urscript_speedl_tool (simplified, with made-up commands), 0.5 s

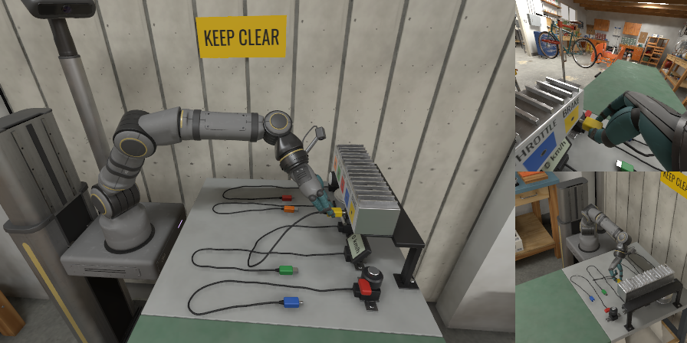R 149 368 468, 58 81 -5, -8 -1 -100, 6, tips 13 27 104, 13 52 105, 6 38 53. Base. Camera 536, -1 50 87, 100 2 0

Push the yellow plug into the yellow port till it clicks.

speedl(in_tool([0.001, -0.002, 0.001, -0.01, -0.03, 0.02]), a=5)
rq_move(255)
set_thumb([0.000, 0.000, 0.000])
set_index([0.000, 0.000, 0.000])
set_middle([0.000, 0.000, 0.000])
set_base([0.000, 0.000, 0.000])
